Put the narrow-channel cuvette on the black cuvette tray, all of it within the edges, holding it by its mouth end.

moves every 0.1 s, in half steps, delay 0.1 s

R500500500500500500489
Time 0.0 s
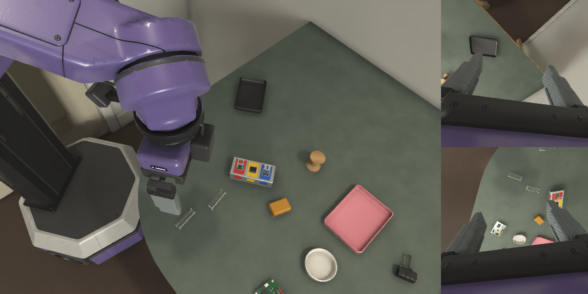C560 R490608300500600500523500597094e412522306 L512603411500600500523500597094e436520435

R506504505500500497500
R519512512499500492479
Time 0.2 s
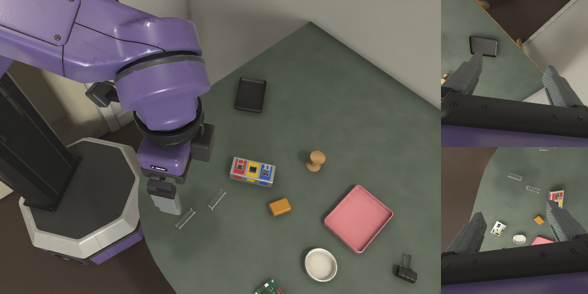C560 R490608300500600500523500597083e412522306 L512603411500600500523500597094e436520435

R540526526495500483500
R564542542493500477489
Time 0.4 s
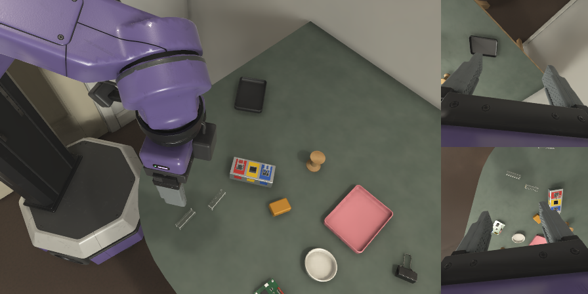C560 R491609301502600500523500597073e412523306 L512603411500600500523500597094e436520434

R584554555492500471500
R597562564493500469489
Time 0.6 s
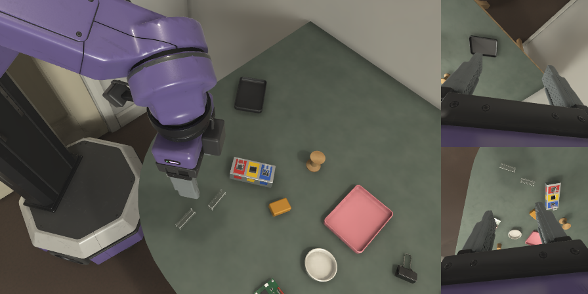C560 R496612304509600498523500597062e414524309 L512603411500600500523500597094e436520434

R604568569493500467500
R604572569493500467490
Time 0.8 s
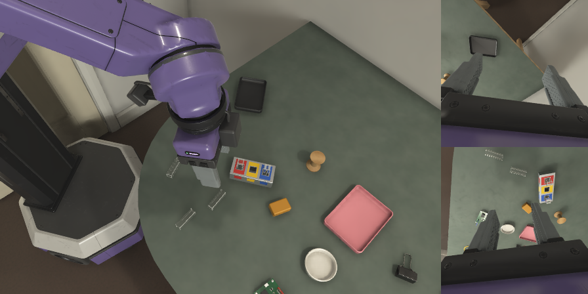C560 R504617309517599496523500597051e418526312 L512603411500600500523500597094e436520434

R601578569493500467500e556560552
R596582565493500467489e556566539
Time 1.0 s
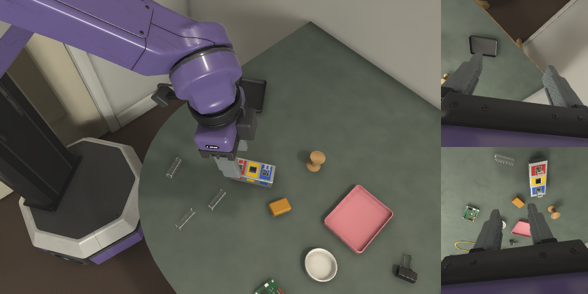C560 R512623315525597494523500597041e423531317 L512603411500600500523500597094e436520434

R587590558492500465500e553570529
R574596548492502465500e547570527
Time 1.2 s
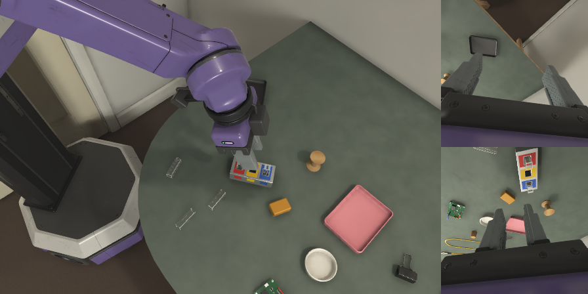C560 R520630320533594492523501597030e427536320 L512603411500600500523500597094e436520434

R553590534495500468500e536560526
R531574522497500472500e523542526
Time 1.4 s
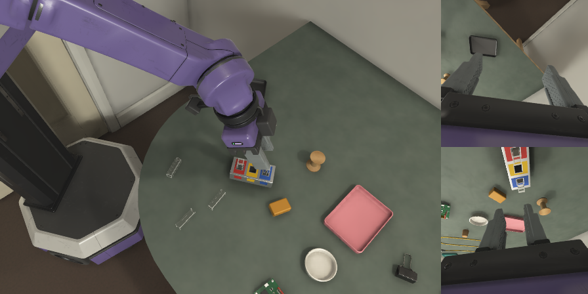C560 R526638323541590489524501597030e431542322 L512603411500600500523500597094e436520434

R514548511498500480500e511524521
R505526504
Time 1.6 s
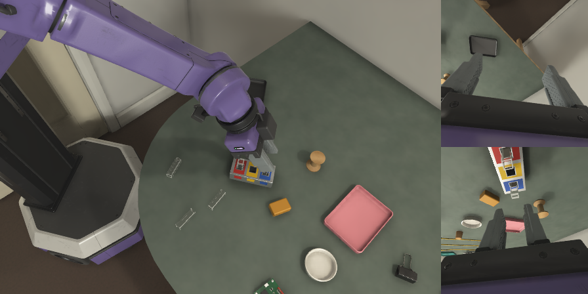C560 R528644325548587488524500597030e434546324 L512603411500600500523500597094e436520434

R502510501499500494500
hold
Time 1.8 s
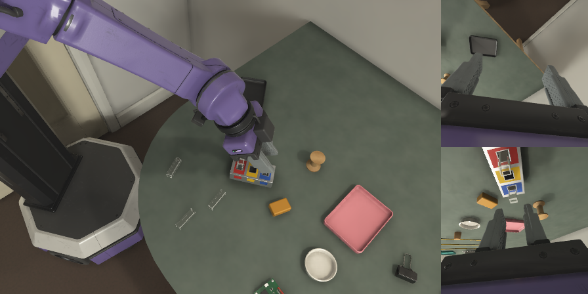C560 R528646325550586488524500597030e435547326 L512603411500600500523500597094e436520434

hold
hold
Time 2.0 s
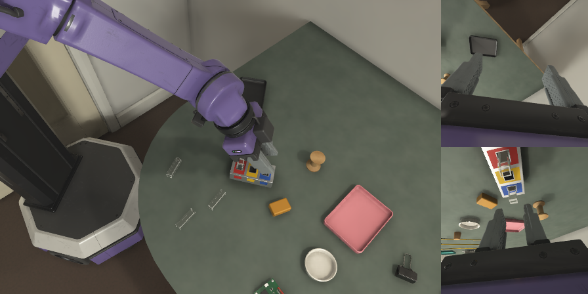C560 R529646325551585488524500597030e435548326 L512603411500600500523500597094e436520435

R500510500500500500495
R499520502
R499530502e508518499
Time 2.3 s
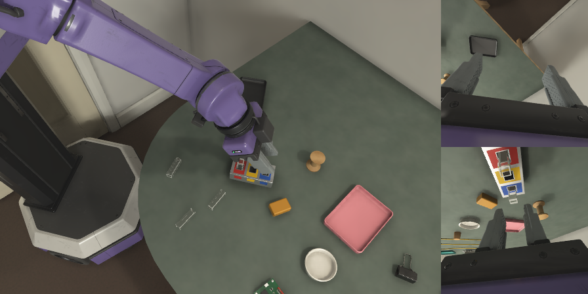C560 R529646325551585488524500597030e435548326 L512603411500600500523500597094e436520435

R500534503e511520496
R502532501e511520496
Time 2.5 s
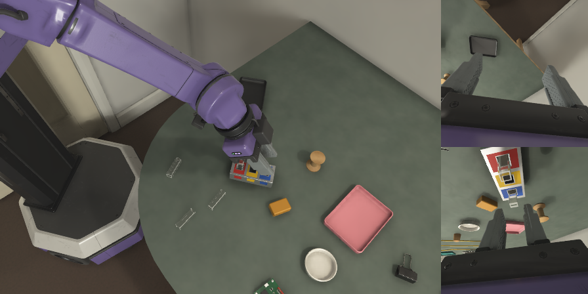C560 R528648325550585488524500597030e435549326 L512603411500600500523500597094e436520435

R502528501500500500496e510518497
Re507512498
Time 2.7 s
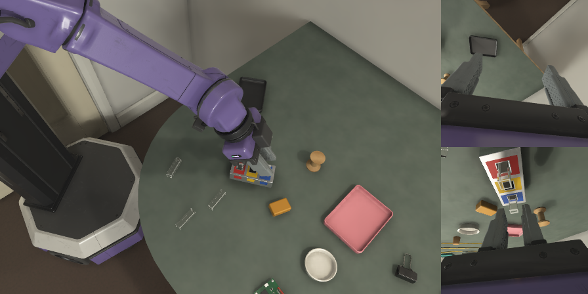C560 R529651326550585488524500597025e436551326 L512603411500600500522500597094e436520435

R498510499
hold
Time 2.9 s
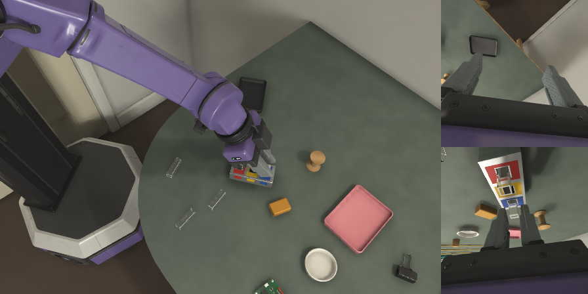C560 R529653326550585488524500597021e437552326 L512603411500600500523500597094e436520435

R498502499500500500495
hold
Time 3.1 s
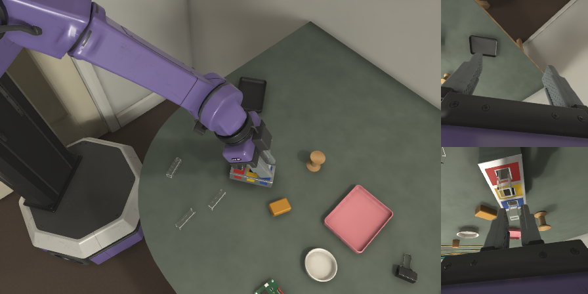C560 R529653326550585488524500597021e437552325 L512603411500600500523500597094e436520435

R500500500500500500495
hold
